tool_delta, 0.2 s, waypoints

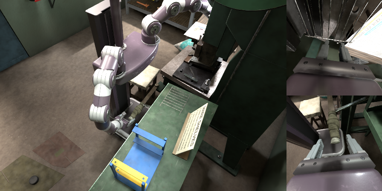R -98 1125 677, 44 57 69, 85 0 -53, 75. L 627 881 1223, 41 89 -21, 35 6 94, 35. Base. Camera 1786, 1 79 62, 100 -1 0

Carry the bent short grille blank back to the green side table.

R500500500 L500485505502502498500 B500500500
